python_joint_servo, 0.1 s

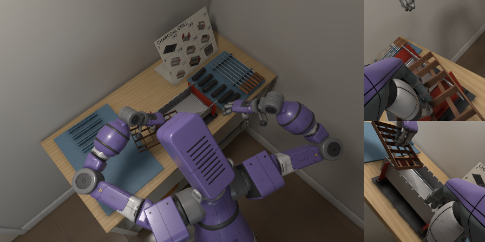R joints 125 104 -67 138 111 -75 2, 316 -291 252, 0 0 -100, 82 57 0, 96, tips 16 -12 123, 21 106 124, 4 106 126, -12 107 122. L joints 115 43 -78 105 109 -68 -31, 459 43 182, 0 0 -100, 1 100 0, 0, tips 15 -42 124, 23 -55 125, 7 -54 125, -10 -43 55. Torso joints 424. Base. Camera -21 179 1222, 40 -22 -89, -46 -89 1
right.servo_j([2.177, 1.824, -1.172, 2.406, 1.936, -1.304, 0.044])
right.gripper.move(0.096)
right.move_thumb(0.016, -0.012, 0.123)
right.move_index(0.021, 0.106, 0.124)
right.move_middle(0.004, 0.106, 0.126)
right.move_ring(-0.012, 0.107, 0.122)
left.servo_j([1.999, 0.744, -1.363, 1.824, 1.908, -1.187, -0.539])
left.gripper.move(0.000)
left.move_thumb(0.015, -0.042, 0.124)
left.move_index(0.023, -0.055, 0.125)
left.move_middle(0.007, -0.054, 0.125)
left.move_ring(-0.010, -0.043, 0.055)
torso.move(0.424)
base.move(0.000, 0.000, 0.000)

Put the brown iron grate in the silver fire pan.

right.servo_j([2.177, 1.828, -1.173, 2.406, 1.938, -1.302, 0.040])
right.gripper.move(0.095)
right.move_thumb(0.016, -0.013, 0.123)
right.move_index(0.021, 0.106, 0.125)
right.move_ring(-0.012, 0.106, 0.122)
left.servo_j([2.003, 0.742, -1.362, 1.825, 1.909, -1.190, -0.535])
left.gripper.move(0.001)
left.move_thumb(0.018, -0.063, 0.114)
left.move_index(0.021, -0.044, 0.121)
left.move_middle(0.005, -0.044, 0.120)
left.move_ring(-0.010, -0.042, 0.056)
base.move(0.006, -0.029, 0.025)
